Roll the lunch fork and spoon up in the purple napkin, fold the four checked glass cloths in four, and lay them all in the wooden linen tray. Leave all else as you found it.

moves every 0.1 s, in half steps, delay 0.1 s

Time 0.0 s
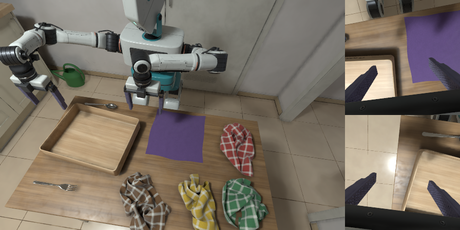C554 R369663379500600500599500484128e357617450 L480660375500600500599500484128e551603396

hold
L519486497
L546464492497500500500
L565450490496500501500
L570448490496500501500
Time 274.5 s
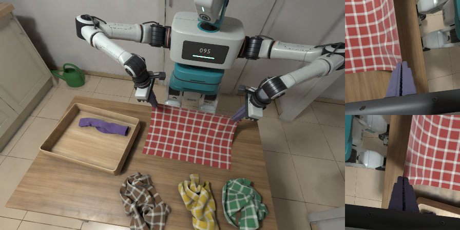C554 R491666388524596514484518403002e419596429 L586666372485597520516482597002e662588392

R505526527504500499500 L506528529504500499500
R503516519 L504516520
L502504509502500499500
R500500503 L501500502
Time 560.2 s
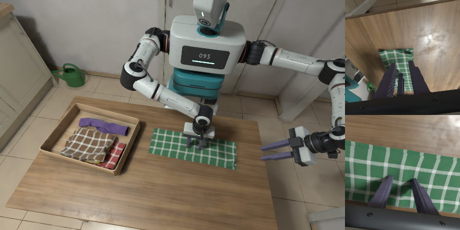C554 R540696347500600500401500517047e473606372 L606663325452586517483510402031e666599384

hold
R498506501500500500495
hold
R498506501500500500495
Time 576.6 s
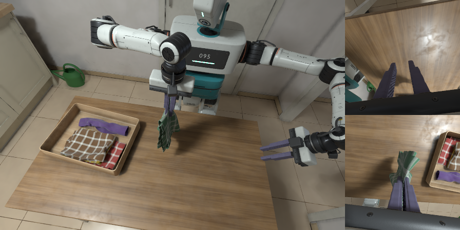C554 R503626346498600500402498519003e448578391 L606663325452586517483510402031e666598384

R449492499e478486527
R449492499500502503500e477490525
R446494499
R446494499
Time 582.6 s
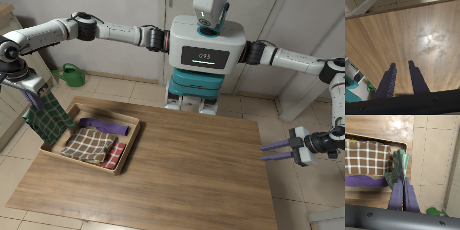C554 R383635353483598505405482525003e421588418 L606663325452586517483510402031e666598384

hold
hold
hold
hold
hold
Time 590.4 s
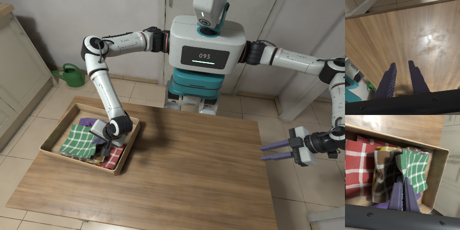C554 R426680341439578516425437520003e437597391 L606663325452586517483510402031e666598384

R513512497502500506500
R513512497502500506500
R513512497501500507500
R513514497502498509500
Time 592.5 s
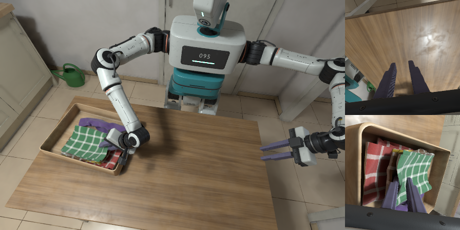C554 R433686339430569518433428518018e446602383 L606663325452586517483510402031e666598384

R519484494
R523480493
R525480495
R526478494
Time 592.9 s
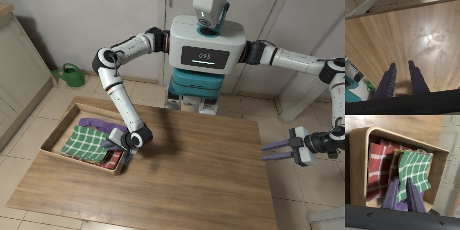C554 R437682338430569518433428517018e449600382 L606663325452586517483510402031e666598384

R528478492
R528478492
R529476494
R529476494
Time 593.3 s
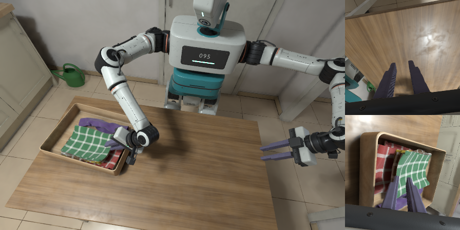C554 R443677337430569518433428517018e452598380 L606663325452586517483510402031e666598384

R526478494
R515488495
R506496498
R500500500
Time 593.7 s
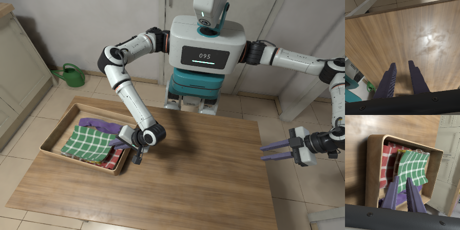C554 R447674336430569518433428518018e454597379 L606663325452586517483510402031e666598384

hold
R500496503499500498514 L501500502500500500507
R504478507494498490500 L499494508497500497500
R506456513487496482529e457452539 L499488514495500494515
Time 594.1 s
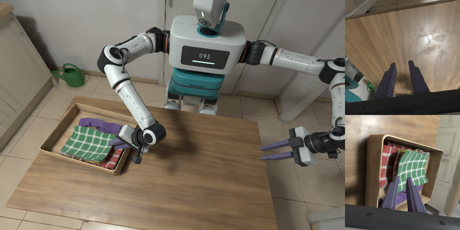C554 R448672336432572516431430518018e452595381 L606662326452586516483509402031e666598384

R503450519485496479500 L500484518495500494500
R497454521485496479525 L500486518496500495509
R488460523483496480500 L499486517495502494500
R478464529483496483508 L500486518495502494507
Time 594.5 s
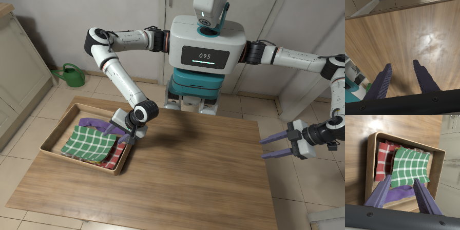C554 R447661341444583504420445524056e439586394 L605659330457589513483506402054e669596388

R466472534484496485500 L500486518496500493500
R460476539483496486507 L501486517496500493508
R456478540483496486500 L500486518496500495500
R454480542483494486508 L500486518496500495508
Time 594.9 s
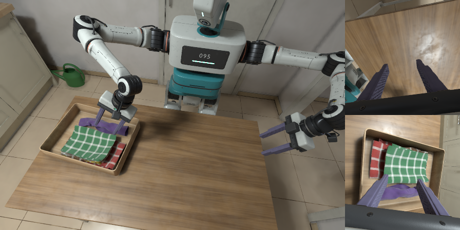C554 R439655349454588490413458527071e423587414 L605656334461592509484503401069e671595392

R454482542483494486500 L499486517496500493500
R453482543484496487507 L499486517496500493508
R451484544484496487500 L498488520495502494500
R454486545484496487508 L498490520495502494507
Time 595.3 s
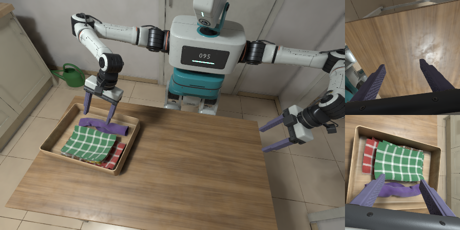C554 R428651358465590475408472528086e412599438 L605653338466594506483500401085e672595395

R455490546482494489500 L498492520496500493500
R455494546484494490507 L497492521498498494507
R455498549482494491500 L497492521496500495500
R456502550480494496507e523608583 L497492521495500494507
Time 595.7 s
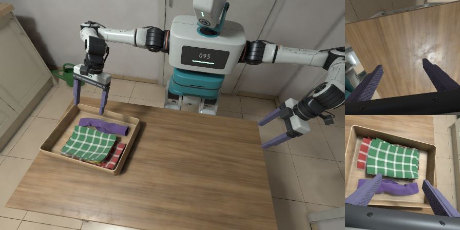C554 R418650369474588461405484526101e411620459 L605651342470595503484498401099e674595397

R458506552479494497500 L497492521496500493500
R459508551480494496506 L497494521496500493508
R459510553482494497500 L497494521496500495500
R459510553482492497508 L497492521496500495507
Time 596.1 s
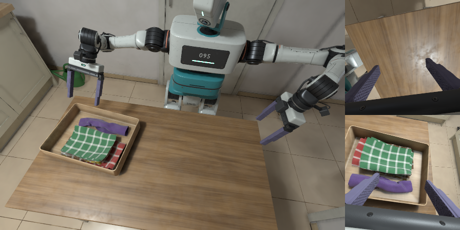C554 R409651380479582446403491523114e421643475 L604650347475597499484495401114e675594399

R459508553480492496500e559576542 L497492521496500493500
R459508553480494496506e558562537 L497494521496500493507
R459508553480494496500e555548534 L497494521496500495500
R463506550482494497500 L498494520496500495500
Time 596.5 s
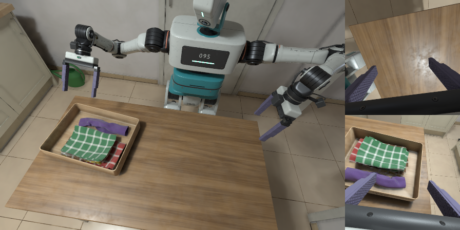C554 R400653392486573433402498518128e434657484 L603648352479598496484492402128e675594401

R478504529489496499500 L499496511
R492502509
hold
hold
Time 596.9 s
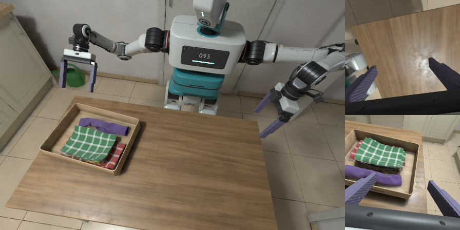C554 R397653396487569429401499516128e438660486 L603648353481598495484492402128e675594401

hold
hold
L500500500
hold
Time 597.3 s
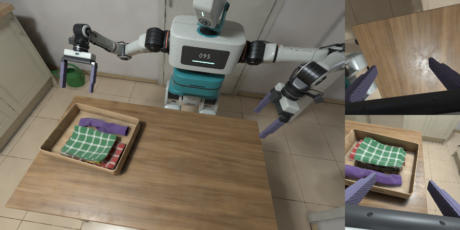C554 R397653396487569429401499517128e437660486 L603648353481598495484492402128e675594401

hold
hold
hold
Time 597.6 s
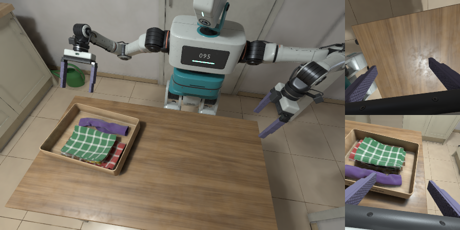C554 R397653396487569429401499517128e437660486 L603648353481598495484492402128e675594401

hold
hold
hold
hold
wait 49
done
